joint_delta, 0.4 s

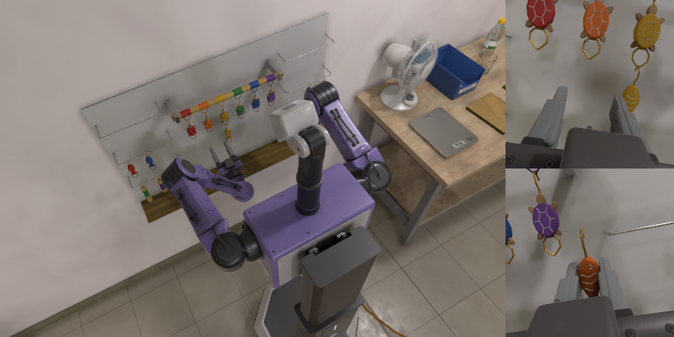R joints 124 -4 -1 121 -42 129 -43, 573 -246 324, 96 -2 26, -2 -100 0, 23. L joints 104 9 35 109 -56 130 -84, 574 75 295, 97 -2 26, -2 -100 0, 52. Torso joints 787. Base. Camera -372 308 1445, 55 -21 -81, -47 -88 -9

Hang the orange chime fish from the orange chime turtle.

R490444633464598491412495 L553641373562414452609500 B500500500
